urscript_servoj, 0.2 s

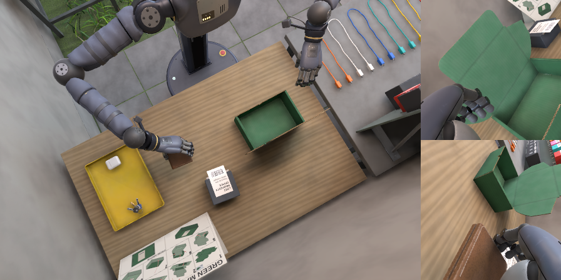R joints 42 84 -49 106 112 -48 -83, 498 -371 135, 45 -7 -89, 14 99 0, 85, tips 15 -1 125, 21 99 125, 4 100 125, -12 95 121, -28 96 106. L joints 86 72 -81 134 64 -55 40, 465 185 223, 16 -9 -98, -85 50 -18, 68, tips 15 -5 124, 21 -88 125, 4 -88 125, -12 -88 122, -28 -89 109. Torso joints 677. Base. Camera 658 -304 1174, -14 7 -99, 48 88 0
servoj([0.7257, 1.4654, -0.8532, 1.8440, 1.9584, -0.8353, -1.4518]) # right
rq_move(29) # right
set_thumb([0.015, -0.001, 0.125]) # right
set_index([0.021, 0.099, 0.125]) # right
set_middle([0.004, 0.100, 0.125]) # right
set_ring([-0.012, 0.095, 0.121]) # right
set_little([-0.028, 0.096, 0.106]) # right
servoj([1.4958, 1.2505, -1.4143, 2.3412, 1.1154, -0.9685, 0.6997]) # left
rq_move(75) # left
set_thumb([0.015, -0.005, 0.124]) # left
set_index([0.021, -0.088, 0.125]) # left
set_middle([0.004, -0.088, 0.125]) # left
set_ring([-0.012, -0.088, 0.122]) # left
set_little([-0.028, -0.089, 0.109]) # left
set_torso([0.677])
set_base([0.000, 0.000, 0.0000])

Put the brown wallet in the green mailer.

servoj([0.8485, 1.3738, -0.9450, 1.9663, 1.7485, -0.8262, -1.1899]) # right
rq_move(69) # right
set_thumb([0.016, 0.021, 0.126]) # right
set_index([0.021, 0.087, 0.127]) # right
set_middle([0.004, 0.094, 0.125]) # right
set_ring([-0.013, 0.095, 0.121]) # right
servoj([1.4989, 1.2514, -1.4120, 2.3404, 1.1217, -0.9700, 0.6968]) # left
rq_move(76) # left
set_middle([0.004, -0.089, 0.125]) # left
set_little([-0.027, -0.090, 0.109]) # left
set_torso([0.675])
